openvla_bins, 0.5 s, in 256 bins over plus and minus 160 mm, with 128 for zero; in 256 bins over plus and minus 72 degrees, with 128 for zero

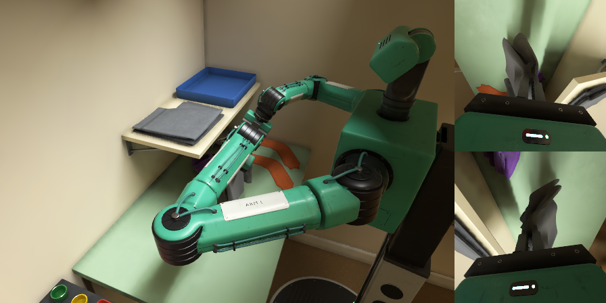R 70 -38 1191, -48 74 47, 83 56 -4, 9. L 0 63 1040, -29 50 81, -84 -54 4, 8. Base. Camera 953, 2 -83 -56

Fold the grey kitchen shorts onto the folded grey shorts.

129 93 104 128 128 128 12 129 93 104 128 128 128 10 128 128 128
